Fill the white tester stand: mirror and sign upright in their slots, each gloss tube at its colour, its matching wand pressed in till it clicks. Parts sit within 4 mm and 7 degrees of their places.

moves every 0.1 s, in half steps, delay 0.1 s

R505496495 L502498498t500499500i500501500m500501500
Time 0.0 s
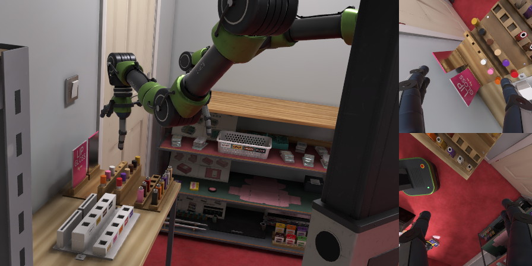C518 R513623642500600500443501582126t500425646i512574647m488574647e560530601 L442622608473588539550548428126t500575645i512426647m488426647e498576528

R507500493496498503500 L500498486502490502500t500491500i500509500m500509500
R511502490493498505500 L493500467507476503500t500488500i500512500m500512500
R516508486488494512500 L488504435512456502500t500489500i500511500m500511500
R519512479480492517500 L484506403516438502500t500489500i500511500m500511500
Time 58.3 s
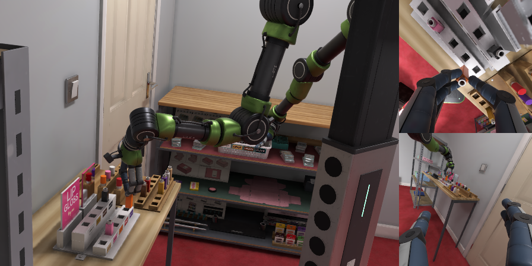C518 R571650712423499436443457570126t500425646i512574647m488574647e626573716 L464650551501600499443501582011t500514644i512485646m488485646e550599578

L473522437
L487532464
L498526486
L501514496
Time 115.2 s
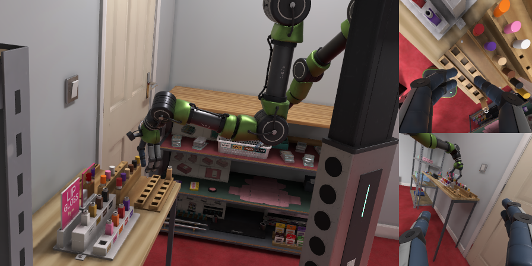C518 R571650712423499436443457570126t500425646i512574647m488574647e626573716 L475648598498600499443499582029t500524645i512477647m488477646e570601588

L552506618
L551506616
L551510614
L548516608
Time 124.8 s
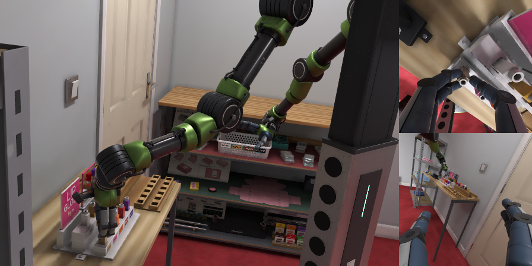C518 R571650712423499436443457570126t500425646i512574647m488574647e626573716 L455664514499600501450499587011t500515645i512486646m488488646e527584552

hold
Lt500493498i500508497m500505498
L502500500t500497499i500503499m500502499
Lt500501500i500499500m500499500
Lt500502500i500498500m500498500
Lt500503500i500497500m500497500
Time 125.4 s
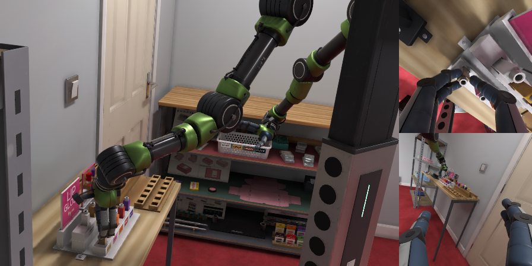C518 R571650712423499436443457570126t500425646i512574647m488574647e626573716 L455664514499600501450499587013t500516645i512485647m488487646e527583552

Lt500504500i500496500m500495500
Lt500507500i500493500m500491500
Lt500505500i500495500
hold
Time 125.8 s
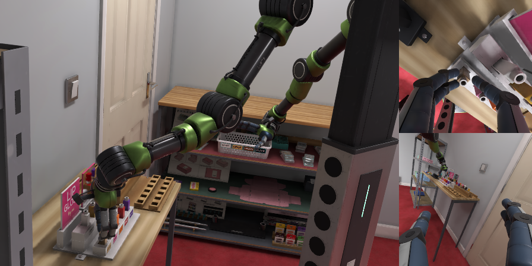C518 R571650712423499436443457570126t500425646i512574647m488574647e626573716 L455664514499600501450499587024t500522645i512480647m488481646e527583552

hold
L504494499
L502476500
L503454504t500501500
L500438526500496500500t500497499i500503499m500502499
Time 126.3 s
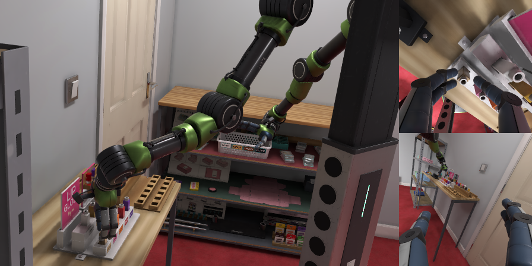C518 R571650712423499436443457570126t500425646i512574647m488574647e626573716 L455663514499600501450499587029t500523645i512478647m488477646e527584552

L500432555500490500500t500500501i500501500m500501500
L501446587500480498500t500498500i500502500m500501500
L500462609500472498500t500496499i500504499m500503500
L498478622500464500500t500501500i500499500m500500501
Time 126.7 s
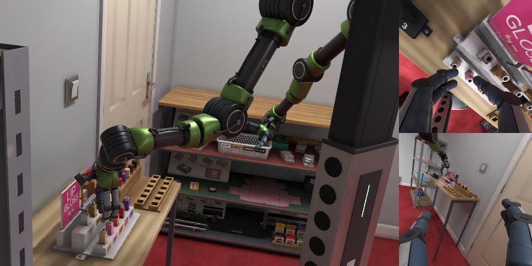C518 R571650712423499436443457570126t500425646i512574647m488574647e626573716 L454652522499600501445499584027t500523645i512479646m488478646e532589559

L496484624500460500500
L497488620500458500500t500503501
L499488615500456500500
L499490615500456502500
